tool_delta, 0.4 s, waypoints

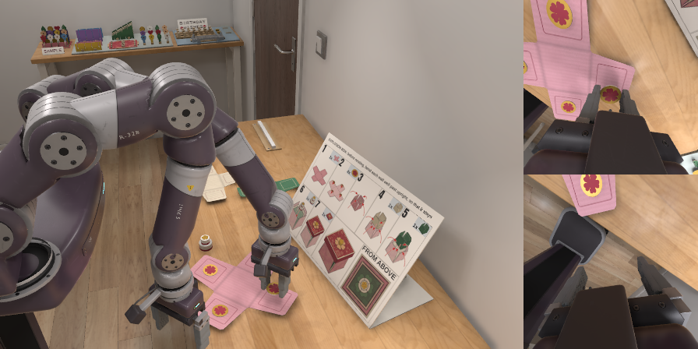R -165 747 573, -1 100 0, 86 0 -52, 94. L 24 776 719, 0 100 0, 86 0 -52, 37. Base. Camera 835, 0 55 84, 100 1 0

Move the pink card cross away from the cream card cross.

R500500500500500500500 L505499513500500499498 B500500500
